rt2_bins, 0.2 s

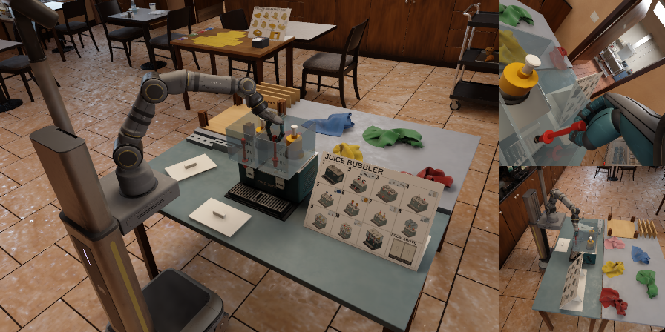R 427 -392 323, -10 -3 -99, 26 -97 0, 11, tips 12 26 104, 18 50 105, 4 48 105. Base. Camera -553 -1082 1005, 64 54 -55, 61 -79 -7

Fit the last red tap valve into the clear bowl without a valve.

0 128 128 124 128 128 128 255 128 128 128 128 128 128 128 128 128 128 128 128
